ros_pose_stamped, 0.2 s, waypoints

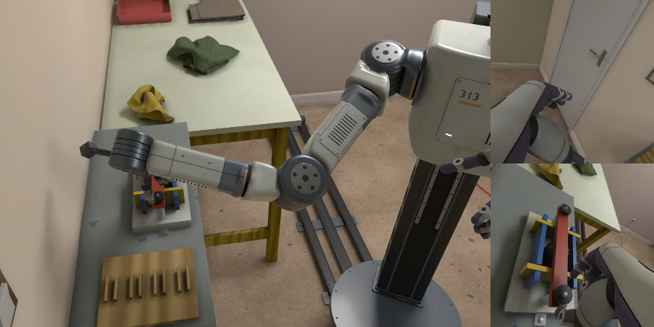R 398 -637 113, 0 0 -100, -98 -20 0, 30, tips 15 16 125, 15 79 125, 6 43 74, -10 40 66, -22 39 59. L 434 -48 358, 36 -75 -56, -91 -42 -2, 96, tips 15 12 123, 21 -106 124, 4 -106 125, -13 -107 122, -28 -104 102. Base. Camera 1000 -169 811, -71 -29 -64, -39 92 1
right_pose: {position: {x: 0.3982, y: -0.6369, z: 0.1133}, orientation: {x: 0.774, y: -0.634, z: 0.000, w: 0.001}}
right_gripper: {position: 0.0303}
right_thumb: {thumb_x: 0.0153, thumb_y: 0.0158, thumb_z: 0.1245}
right_index: {index_x: 0.0152, index_y: 0.0787, index_z: 0.1252}
right_middle: {middle_x: 0.0061, middle_y: 0.0434, middle_z: 0.0741}
right_ring: {ring_x: -0.0100, ring_y: 0.0402, ring_z: 0.0658}
right_little: {little_x: -0.0216, little_y: 0.0390, little_z: 0.0595}
left_pose: {position: {x: 0.4339, y: -0.0477, z: 0.3577}, orientation: {x: 0.740, y: -0.483, z: 0.399, w: 0.243}}
left_gripper: {position: 0.0960}
left_thumb: {thumb_x: 0.0150, thumb_y: 0.0120, thumb_z: 0.1231}
left_index: {index_x: 0.0211, index_y: -0.1056, index_z: 0.1242}
left_middle: {middle_x: 0.0040, middle_y: -0.1062, middle_z: 0.1253}
left_ring: {ring_x: -0.0126, ring_y: -0.1069, ring_z: 0.1215}
left_little: {little_x: -0.0282, little_y: -0.1044, little_z: 0.1022}
base: {forward: 0.0000, left: 0.0000, turn_left: 0.000}

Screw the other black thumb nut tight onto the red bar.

right_pose: {position: {x: 0.3923, y: -0.6269, z: 0.1494}, orientation: {x: 0.797, y: -0.604, z: 0.012, w: 0.002}}
right_gripper: {position: 0.0321}
right_thumb: {thumb_x: 0.0155, thumb_y: 0.0144, thumb_z: 0.1245}
right_index: {index_x: 0.0152, index_y: 0.0797, index_z: 0.1252}
right_middle: {middle_x: 0.0061, middle_y: 0.0434, middle_z: 0.0743}
right_ring: {ring_x: -0.0101, ring_y: 0.0403, ring_z: 0.0657}
right_little: {little_x: -0.0214, little_y: 0.0391, little_z: 0.0592}
left_pose: {position: {x: 0.4336, y: -0.0476, z: 0.3578}, orientation: {x: 0.740, y: -0.483, z: 0.399, w: 0.244}}
